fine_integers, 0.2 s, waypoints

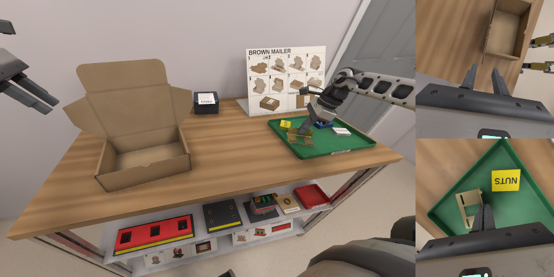R 415 -556 883, 16 20 -97, 78 -62 0, 1. L 583 209 1063, -2 -45 -89, -100 6 -1, 34. Base. Head -22 40. Camera 119 -32 1237, 71 -29 -64, -38 -93 0
41452,-55599,88254,-27063,-13090,-3570,130,58321,20916,106297,18943,-20162,4638,3354,0,0,0,-3887,6990

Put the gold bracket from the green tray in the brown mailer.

41638,-54850,92371,-26972,-13260,-3597,38,58278,20949,106309,18939,-20166,4642,3354,0,4,2,-3877,6991
